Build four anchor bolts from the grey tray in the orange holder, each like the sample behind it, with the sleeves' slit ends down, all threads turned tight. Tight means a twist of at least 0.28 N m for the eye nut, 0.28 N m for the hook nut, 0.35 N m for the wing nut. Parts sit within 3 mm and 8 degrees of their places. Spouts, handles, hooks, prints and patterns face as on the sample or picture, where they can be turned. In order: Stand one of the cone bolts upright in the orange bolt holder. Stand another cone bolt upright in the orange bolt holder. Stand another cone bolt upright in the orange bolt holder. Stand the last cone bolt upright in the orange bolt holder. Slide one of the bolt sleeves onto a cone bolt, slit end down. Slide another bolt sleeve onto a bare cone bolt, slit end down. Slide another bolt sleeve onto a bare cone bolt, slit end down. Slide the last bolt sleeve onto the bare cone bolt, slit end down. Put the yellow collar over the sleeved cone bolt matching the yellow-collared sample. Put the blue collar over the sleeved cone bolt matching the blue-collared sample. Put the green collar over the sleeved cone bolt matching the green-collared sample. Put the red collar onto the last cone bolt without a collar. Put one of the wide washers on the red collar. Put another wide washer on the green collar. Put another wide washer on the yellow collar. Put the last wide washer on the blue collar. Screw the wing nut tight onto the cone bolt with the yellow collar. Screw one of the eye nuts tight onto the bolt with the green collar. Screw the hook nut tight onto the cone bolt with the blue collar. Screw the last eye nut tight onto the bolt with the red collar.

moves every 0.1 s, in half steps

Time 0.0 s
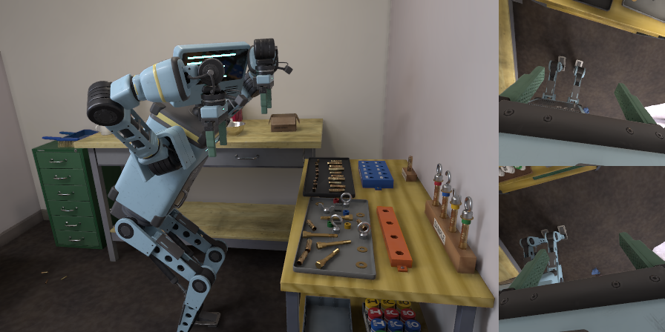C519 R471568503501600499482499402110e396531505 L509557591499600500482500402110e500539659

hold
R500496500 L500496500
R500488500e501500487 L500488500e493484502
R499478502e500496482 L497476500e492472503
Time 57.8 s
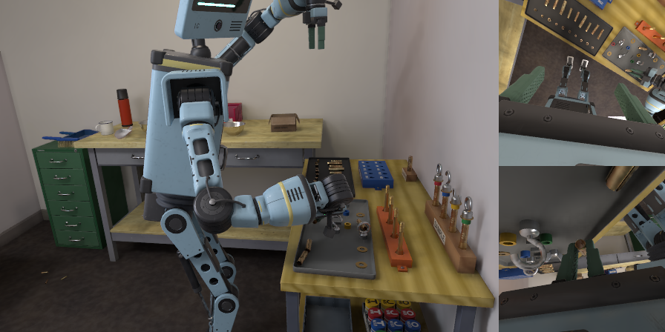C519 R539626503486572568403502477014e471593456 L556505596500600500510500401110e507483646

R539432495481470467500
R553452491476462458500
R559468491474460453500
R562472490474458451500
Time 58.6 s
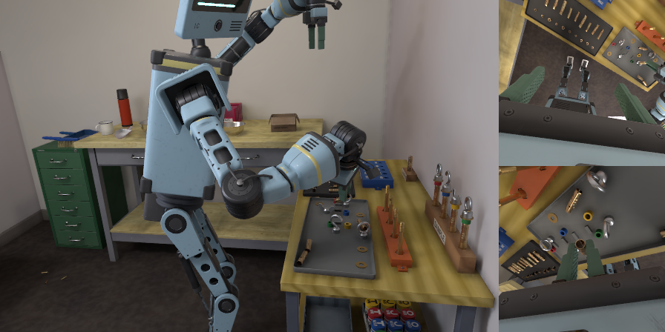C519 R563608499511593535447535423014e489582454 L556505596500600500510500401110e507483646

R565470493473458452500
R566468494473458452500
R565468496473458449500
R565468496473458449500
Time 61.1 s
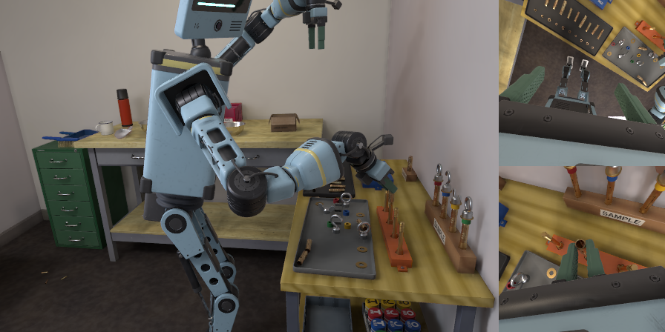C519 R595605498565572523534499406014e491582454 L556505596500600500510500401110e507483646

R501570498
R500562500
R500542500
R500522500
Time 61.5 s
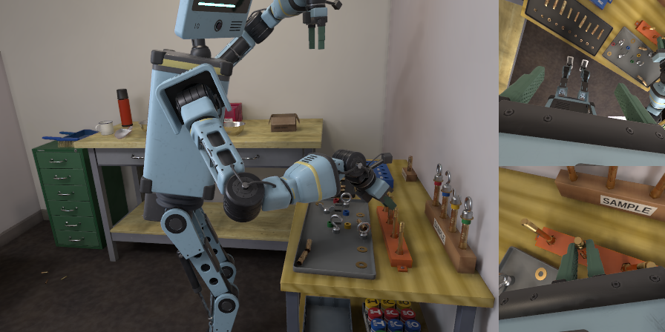C519 R595618498565572523534499406014e488586456 L556505596500600500510500401110e507483646

hold
R498502499
hold
R500502500500500500510
R500502500500500500509
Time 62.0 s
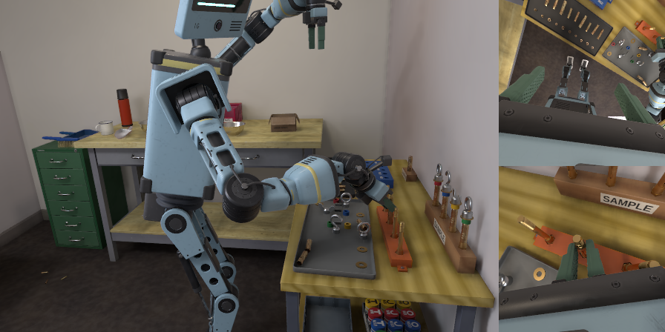C519 R595619498566572523534499406018e488587456 L556505596500600500510500401110e507483646

hold
R500498500
R497496500
R490482496
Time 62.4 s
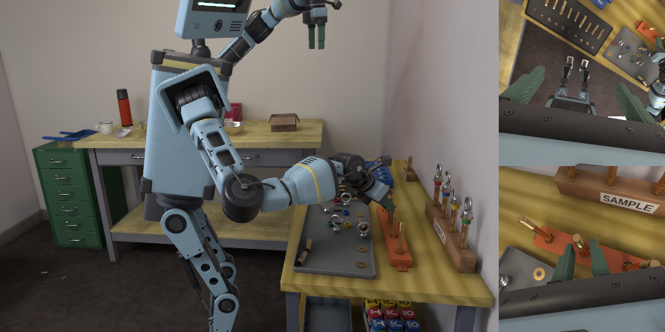C519 R595619498566572523534499406023e488587456 L556505596500600500510500401110e507483646

R481466494499498502500
R477450496493494505500
R477444499486488509500
R479460506473476519500
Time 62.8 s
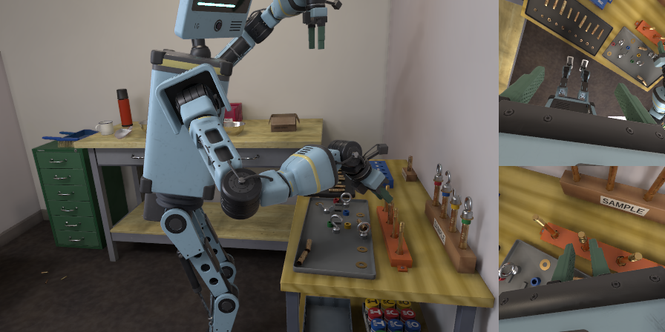C519 R591609497562575522538495408023e488581452 L556505596500600500510500401110e507483646

R478488513459466528500
R478504516451462531500
R478508513450462533500
R478508513451460531500
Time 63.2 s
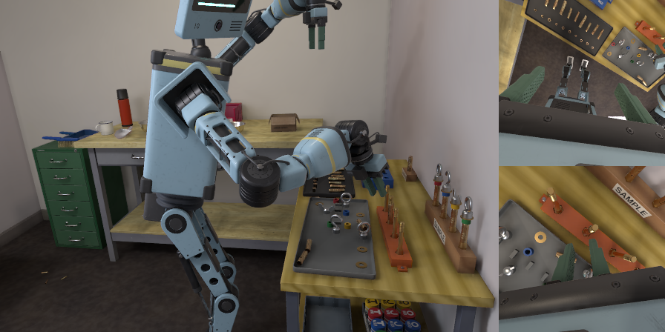C519 R586608500540592507564478426023e500576456 L556505596500600500510500401110e507483646

R478508510451460531500
R478510510451462531500
R479508511451462531500
R479506511451462531500e552478543
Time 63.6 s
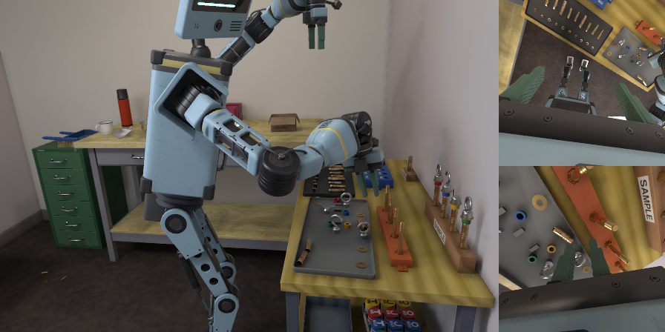C519 R581610502519596481587475458023e512573465 L556505596500600500510500401110e507483646

R481506510451462531500e552462538
R482510508450462533500e553452536
R482520508451462531500e551454539
R485534508456464528500e542466543
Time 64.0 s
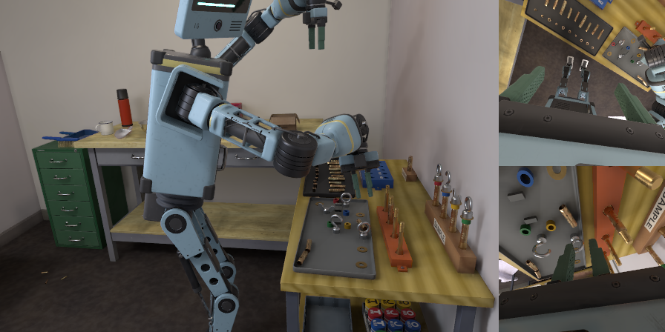C519 R577613504507586450599488492023e523564473 L556505596500600500510500401110e507483646

R488544505462470525500e533480545
R490550502475482516500e522490535
R496546502e513496519
R499528502499498502500e505498507
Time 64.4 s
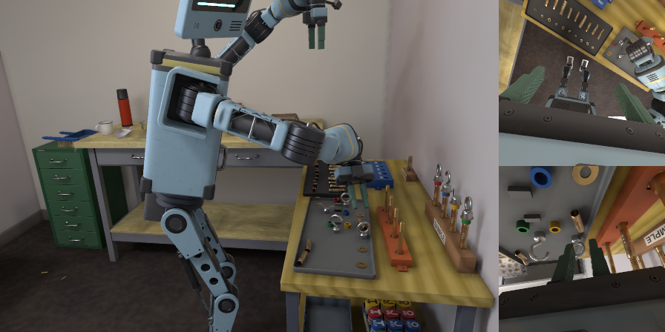C519 R576622505506576435600499508023e528561480 L556505596500600500510500401110e507483646

R499510502
hold
hold
R500512500
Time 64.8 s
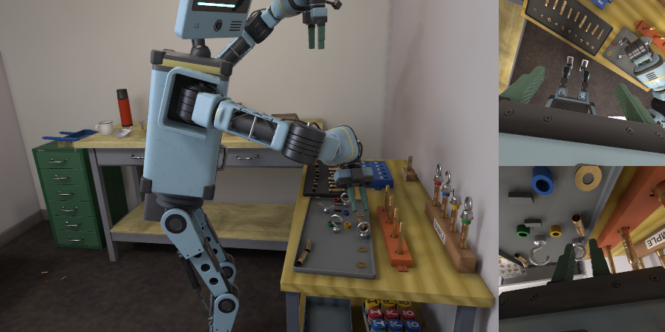C519 R576623505506576435600500509023e529561481 L556505596500600500510500401110e507483646

R500526500
R500538500
R500542500
R500536500
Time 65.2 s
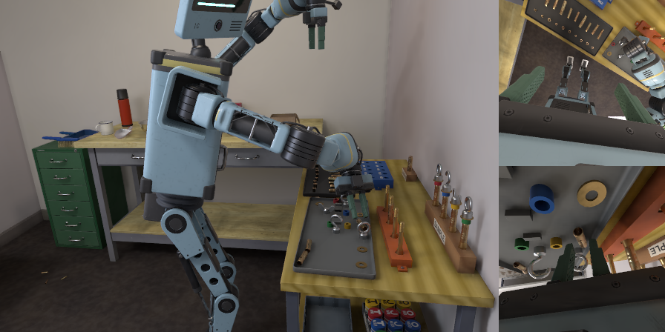C519 R576630505505576435600500508023e528564482 L556505596500600500510500401110e507483646

R499526502
hold
R500504500
hold
hold
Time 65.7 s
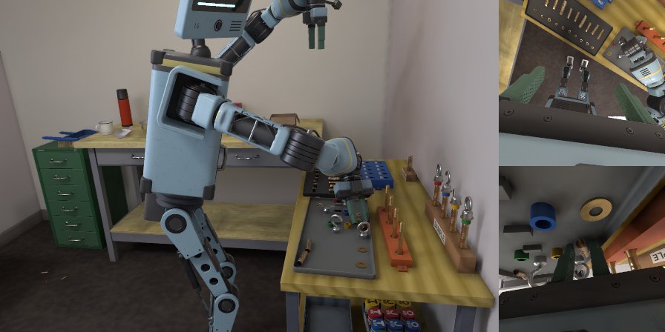C519 R576634505506576435600500508023e528566483 L556505596500600500510500401110e507483646

R500500500500500500492
hold
hold
R500500500500500500494
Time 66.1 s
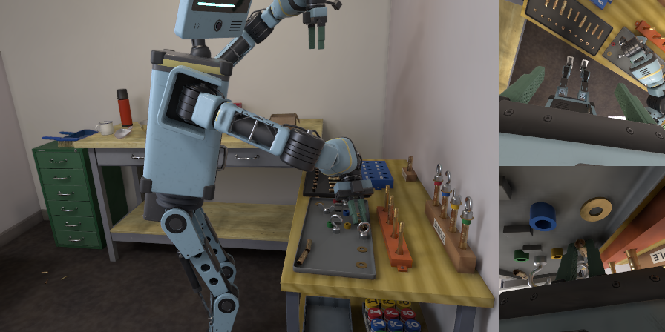C519 R576634505506576435600500508015e528566483 L556505596500600500510500401110e507483646

hold
R500500500500500500494
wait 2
R500482500
R502460501504502498500
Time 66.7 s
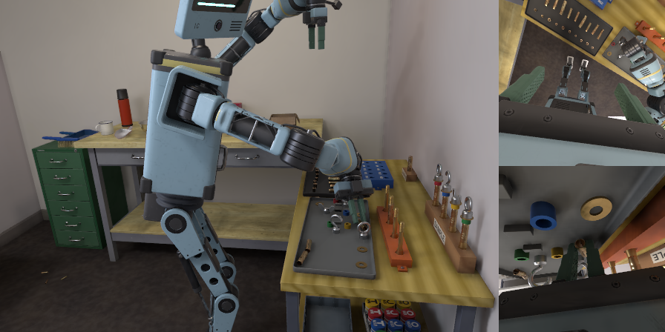C519 R576632505506576435600500509014e528565483 L556505596500600500510500401110e507483646

R507440504515510492500
R513434509526520483500
R519444514538528475500
R525458517546534472500
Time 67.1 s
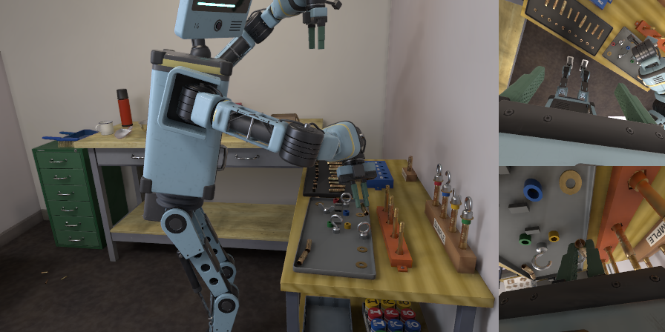C519 R578620507508586450599488494014e526560476 L556505596500600500510500401110e507483646

R528466517549536469500e476486455
R529466518549536469500
R530464521549534469500
R528466519549534469500
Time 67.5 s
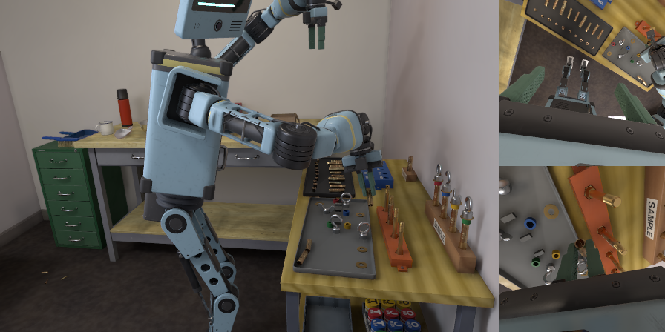C519 R584612511520596480589474462014e520558466 L556505596500600500510500401110e507483646

R529464518549536469500
R531462516549534469500
R532462515549534469500
R532462515549536469500
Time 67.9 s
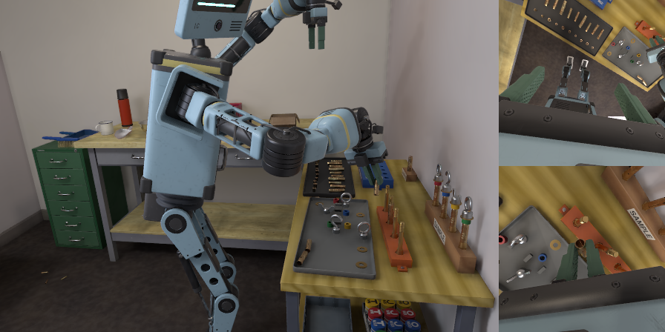C519 R591604514540591507568475431014e513559458 L556505596500600500510500401110e507483646

R532460515549536469500
R531458514549534469500
R529462512546532469500
R526470510541530472500
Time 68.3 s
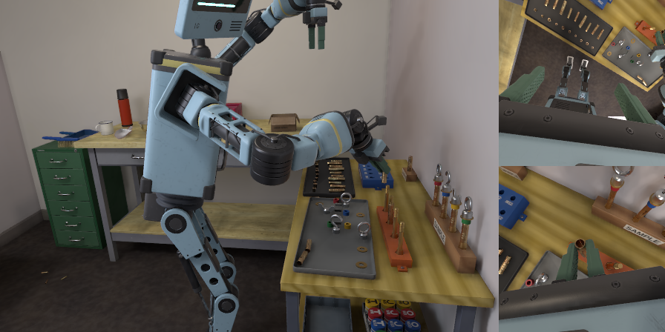C519 R598596517564573523543491410014e506562453 L556505596500600500510500401110e507483646

R517496507527520481500
R509520502512508492500
R503522500504502498500
R500508500
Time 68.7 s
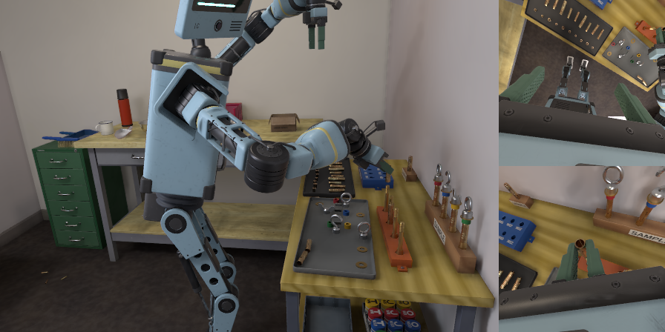C519 R600597518572564526535499406014e503566453 L556505596500600500510500401110e507483646

hold
hold
R500510500
R500520500e500500500
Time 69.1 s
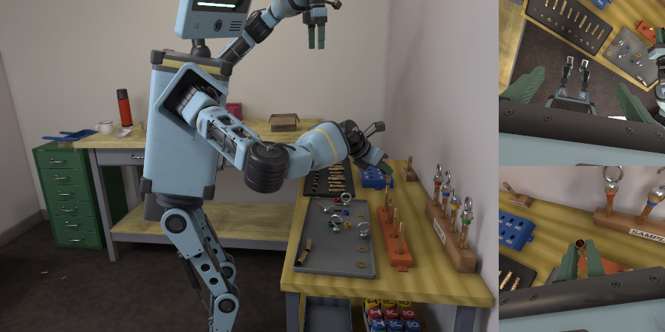C519 R600598518572565526535499406014e503566453 L556505596500600500510500401110e507483646

R500522500
R501516498
hold
hold
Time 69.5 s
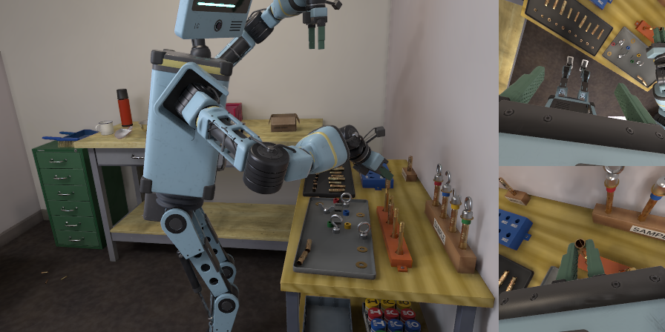C519 R600601518572565526535499406014e503567453 L556505596500600500510500401110e507483646

hold
R500520500
R500542500
R500564500
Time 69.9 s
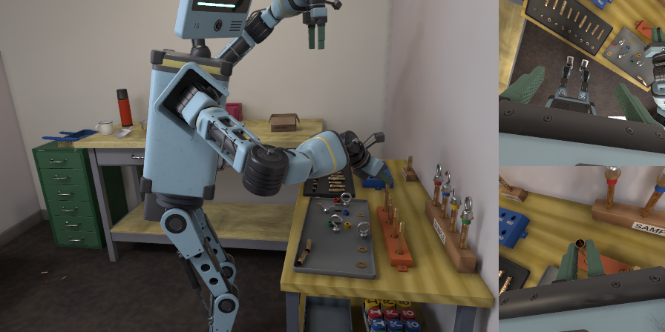C519 R600607518572565526535499406014e502568453 L556505596500600500510500401110e507483646

R500572500
R499562502
R500542500
R500522500
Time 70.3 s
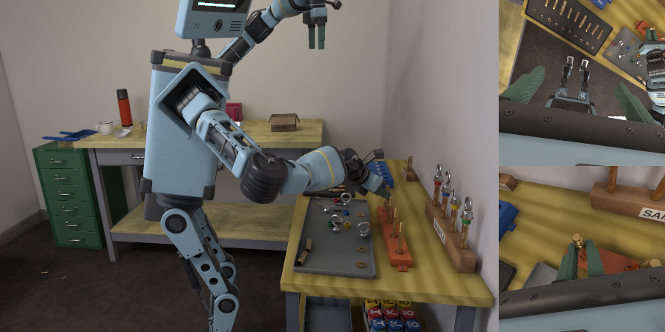C519 R600619518572564526535499406014e501574456 L556505596500600500510500401110e507483646

hold
hold
R500502500500500500510
R500502500500500500509
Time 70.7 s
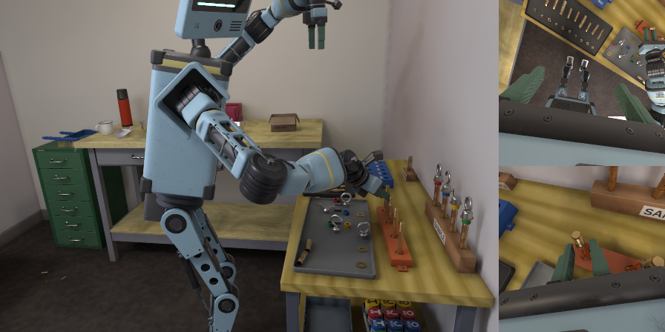C519 R600620518572564526535499406024e501574456 L556505596500600500510500401110e507483646

hold
hold
R494492498
R483478493
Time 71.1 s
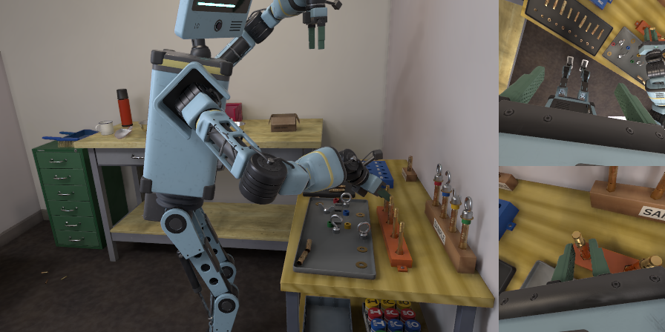C519 R599618518572564526535499406023e501574455 L556505596500600500510500401110e507483646

R474460488502504504500
R469442486505508507500
R463448478512518513500
R451478465523534525500e474470472
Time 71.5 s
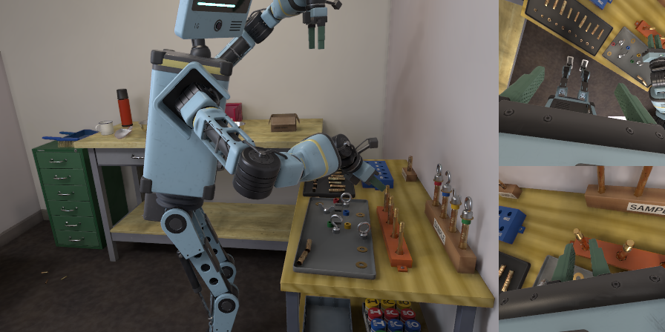C519 R592608514570568523524508403023e497568450 L556505596500600500510500401110e507483646

R440508456530546532500e468474472
R436516452532552533500
R433522455532550536500 L500502500
R435520456532550536500
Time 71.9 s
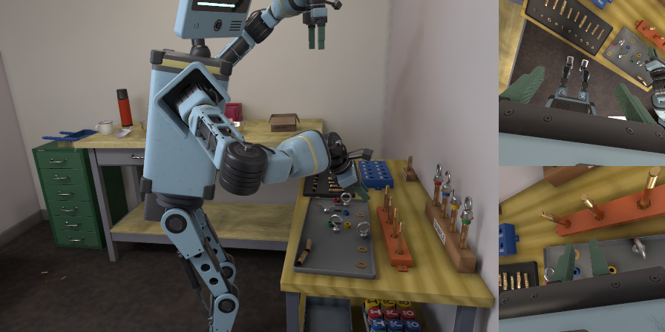C519 R578611504558580517483532407023e490563444 L556505596500600500510500401110e507483646

R435520456532550536500
R435520456532550536500
R436518457531550535500
R435518459532550536500
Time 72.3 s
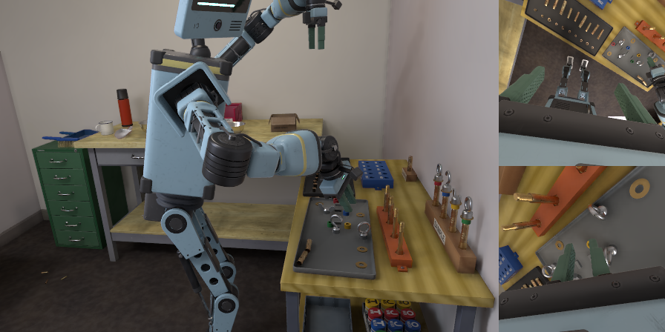C519 R564616494542589518442542430023e482555438 L556505596500600500510500401110e507483646

R434518457532550536500
R435518459532550533500
R435518459533550535500
R435516459532550536500
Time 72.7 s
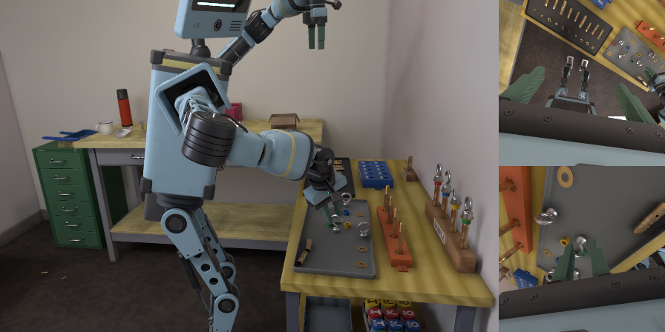C519 R550619485527592527412535468023e474543434 L556505596500600500510500401110e507483646

R437516460532550536500
R435516462532550536500
R438514464531548535500
R444512467529544531500
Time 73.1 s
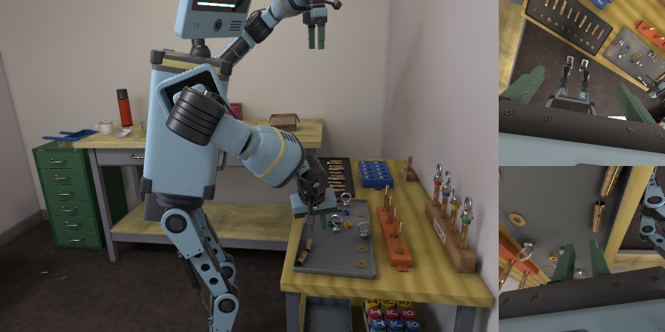C519 R537622477516590541401513509023e468531433 L556505596500600500510500401110e507483646

R456508472524536524500
R469506481517526517500
R484504491509514511500
hold
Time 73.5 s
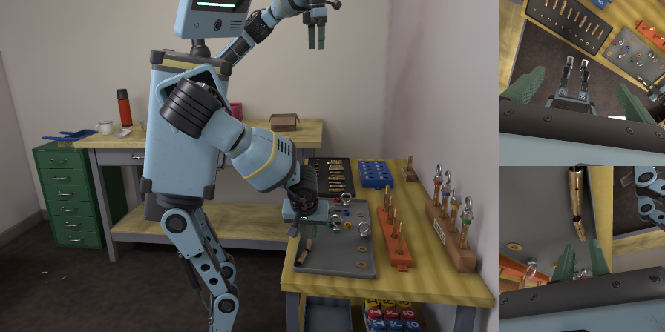C519 R531624474513587548403501526023e466526433 L556505596500600500510500401110e507483646

hold
hold
hold
R500512500
R500526500
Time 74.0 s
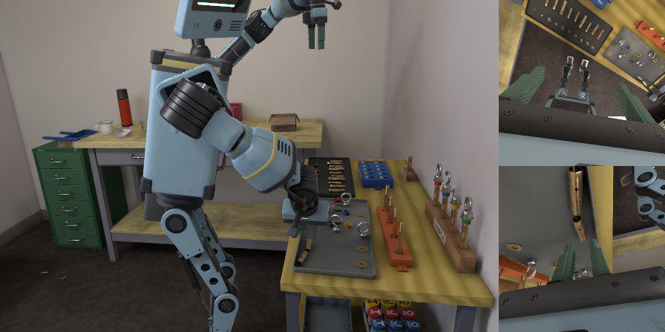C519 R531625474513587548403501525023e466527433 L556505596500600500510500401110e507483646

R499538502
R500540500
R500534500
R500524500
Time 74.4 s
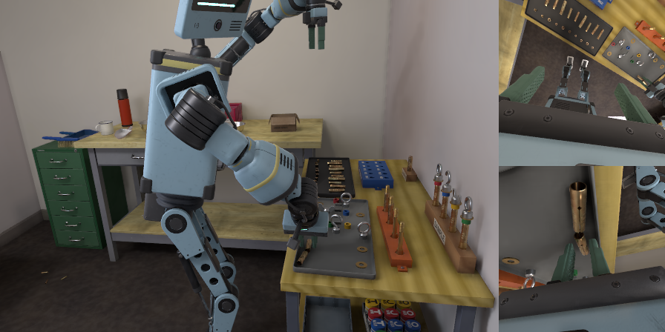C519 R531632474513587548403501525023e468533433 L556505596500600500510500401110e507483646

R500514500
hold
hold
hold
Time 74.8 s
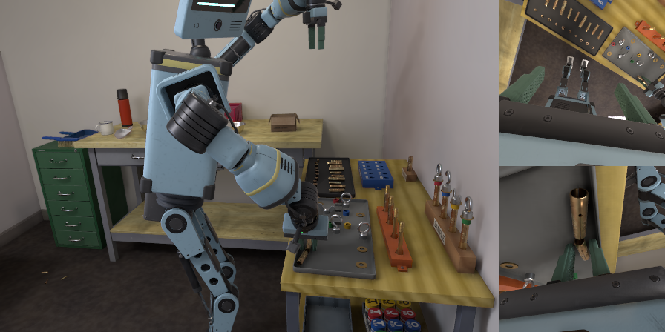C519 R531634474513587548403501525023e469534433 L556505596500600500510500401110e507483646

R500498500500500500492
hold
R500500500500500500494
hold
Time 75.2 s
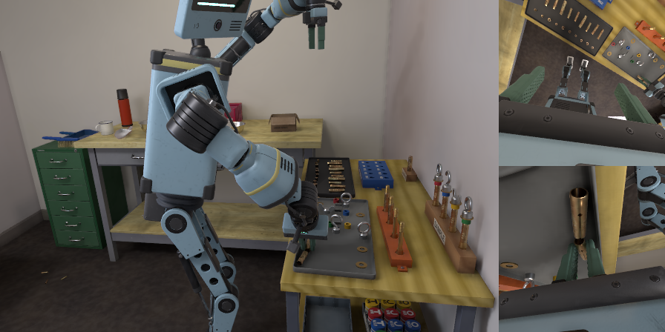C519 R531634474513587548403501525014e469534433 L556505596500600500510500401110e507483646

R500500500500500500494
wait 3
R500482500
R504464498497496497500
R518454492488484487500
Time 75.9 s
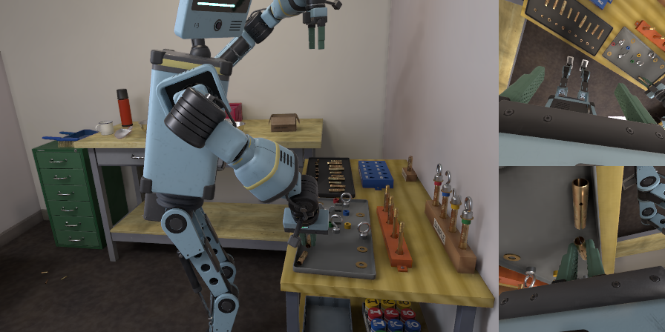C519 R532629473514588546403503523014e468531433 L556505596500600500510500401110e507483646

R532454488479470476500
R544460483471462469500
R553468480467456465500
R557472478466454462500
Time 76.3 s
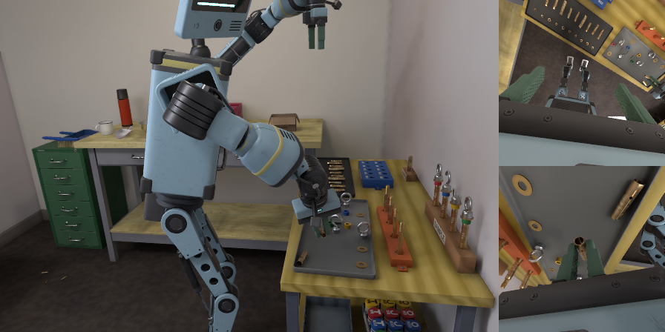C519 R542621469523592532404528490014e467528433 L556505596500600500510500401110e507483646

R555472479466456462500
R554470481466456462500e496502499
R554470481466456462500e496506499
R556470482466456462500
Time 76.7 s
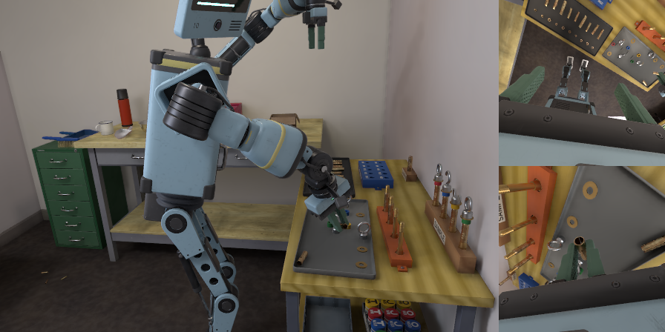C519 R553615465540589519425545452014e467528433 L556505596500600500510500401110e507483646

R554472484466456462500
R557466484465454461500
R554466484466456462500
R554466484466456462500
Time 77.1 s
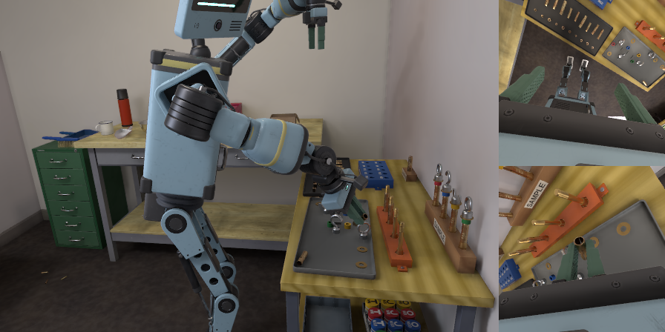C519 R565607462559580515460545420014e467529433 L556505596500600500510500401110e507483646

R557466484466456462500
R556466485466456462500
R552466487466456462500
R545470489471462466500
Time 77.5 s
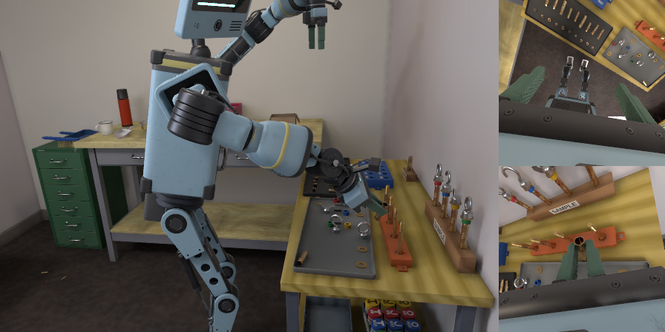C519 R577600459573565519500528404014e468531433 L556505596500600500510500401110e507483646

R538476491476468473500
R532480491479472479500
R529482494480476480500
R527486494482478481500
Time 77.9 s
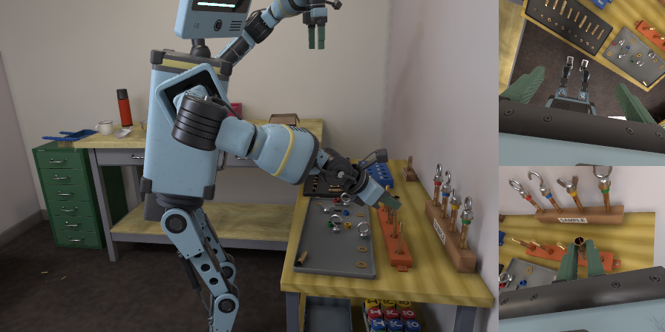C519 R584596458579556524522512403014e470534433 L556505596500600500510500401110e507483646

R524486494483480483500
R521490494485480484500
R515504498489486488500
R508524499494492492500
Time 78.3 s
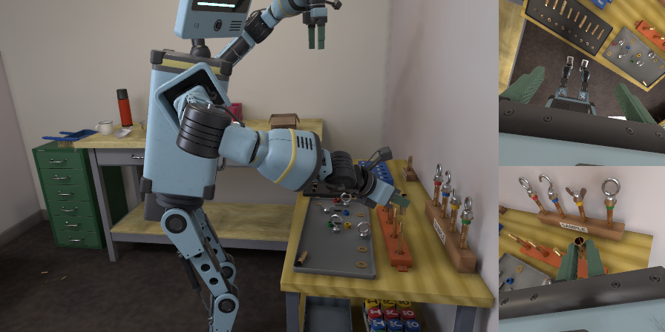C519 R588596457581551529534500406014e472538434 L556505596500600500510500401110e507483646

R503524500
hold
hold
hold
R500508500
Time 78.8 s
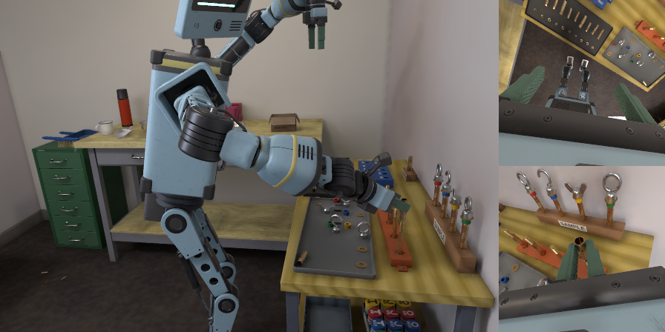C519 R588598457581550529534499406014e472540434 L556505596500600500510500401110e507483646

R498518499
R498520499
R498516499
R500510500
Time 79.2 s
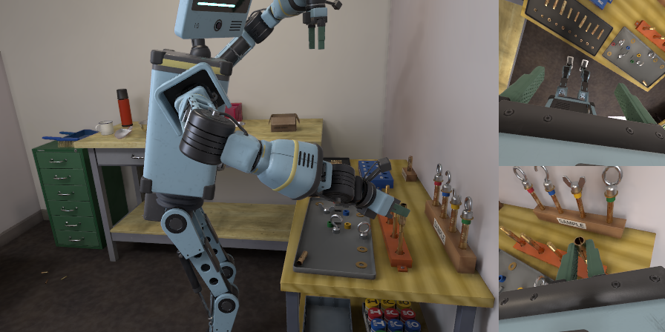C519 R587602457581550529534499406014e473542434 L556505596500600500510500401110e507483646

hold
hold
R500518500
R500542500
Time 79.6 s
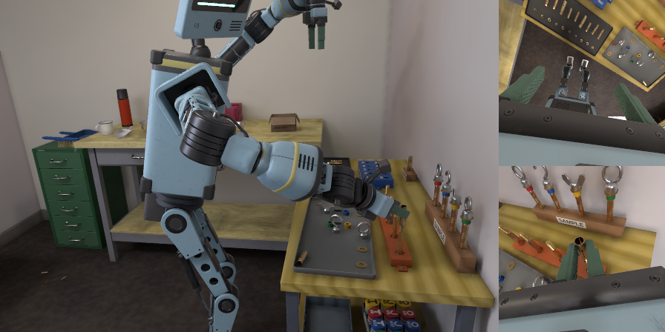C519 R587603457581550529534499406014e473543434 L556505596500600500510500401110e507483646

R499564502
R500572500
R500564500e501560511
R500544500e496550510
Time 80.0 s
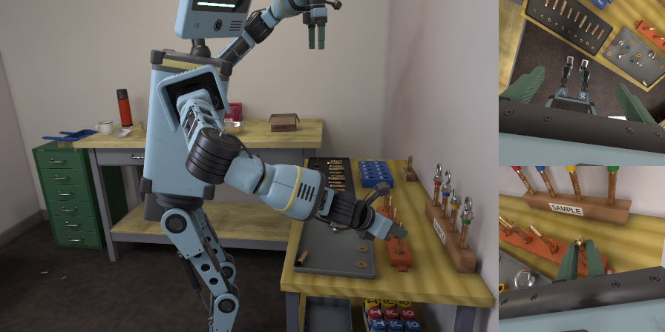C519 R588617457581550530535499406014e475554436 L556505596500600500510500401110e507483646

R498520499
hold
R500502500
hold
R500502500500498500511
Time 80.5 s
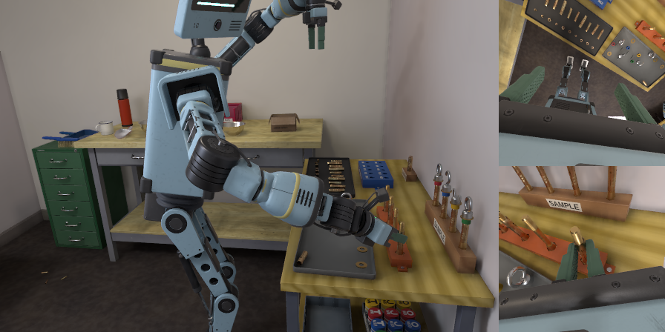C519 R588620457581550529534499406014e474557437 L556505596500600500510500401110e507483646

hold
hold
hold
R497498500
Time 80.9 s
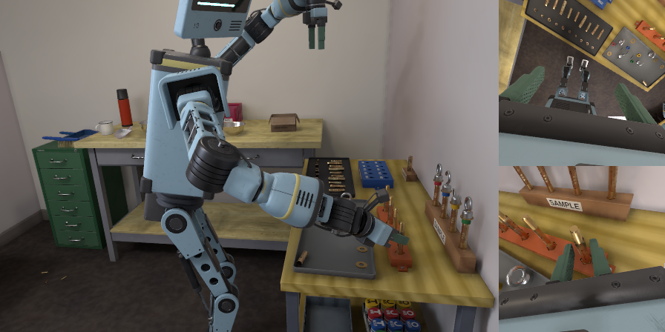C519 R588620457581550530535499406025e474558437 L556505596500600500510500401110e507483646

R484488494
R468478491497498503500
R440480495487488515500
R417492507476478527500
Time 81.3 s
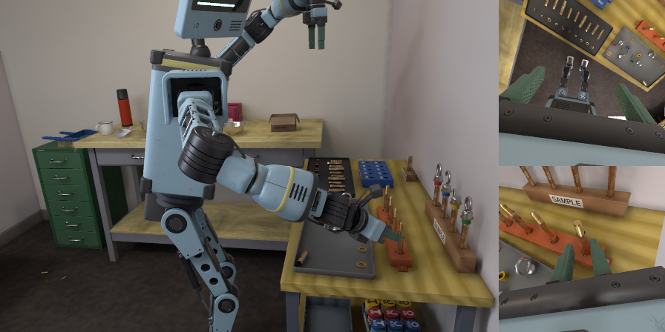C519 R580617456578555531538497408025e471548434 L556505596500600500510500401110e507483646

R402504515468468536500
R393514515463464542500
R387516513460462545500e546368530
R386514512461460548500e549380541
